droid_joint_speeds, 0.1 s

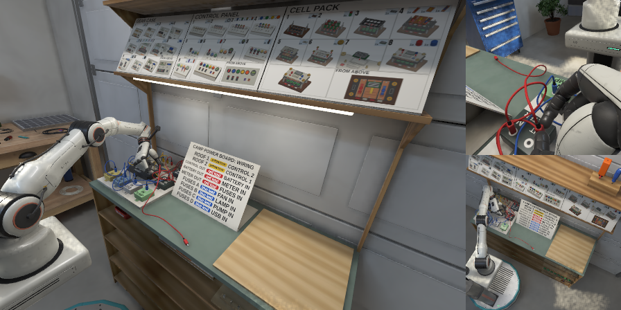R joints -27 62 48 -144 -154 85, 647 113 81, 21 -62 -76, -94 -33 1, 0, tips 25 52 154, 27 79 157, 9 64 88, -15 61 79, -31 59 71. Torso joints 489. Base. Camera 6 -764 662, 77 49 -40, 56 -83 6

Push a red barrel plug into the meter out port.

[0.02, 0.20, -0.09, -0.17, -0.07, 0.17, 1.00, 0.000, 0.000, 0.000, 0.000, 0.000, 0.000, 0.000, 0.000, 0.000, 0.000, 0.000, 0.000, 0.000, 0.000, 0.000, 0.001, 0.000, 0.000, 0.00]
